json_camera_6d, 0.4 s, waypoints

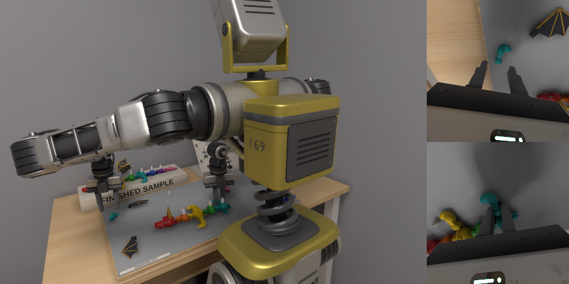R 23 232 944, 4 96 27, 98 -9 19, 16. L -374 233 871, 4 96 27, 97 -10 20, 43. Base. Camera 516, -4 -96 -27
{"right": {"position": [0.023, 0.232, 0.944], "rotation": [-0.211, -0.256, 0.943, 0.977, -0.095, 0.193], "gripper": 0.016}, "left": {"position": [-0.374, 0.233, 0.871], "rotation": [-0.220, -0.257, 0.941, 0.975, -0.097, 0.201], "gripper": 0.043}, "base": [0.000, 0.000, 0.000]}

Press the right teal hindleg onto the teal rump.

{"right": {"position": [0.024, 0.235, 0.945], "rotation": [-0.211, -0.255, 0.944, 0.977, -0.092, 0.193], "gripper": 0.000}, "left": {"position": [-0.373, 0.244, 0.875], "rotation": [-0.211, -0.251, 0.945, 0.976, -0.099, 0.192], "gripper": 0.043}, "base": [0.000, 0.000, 0.000]}
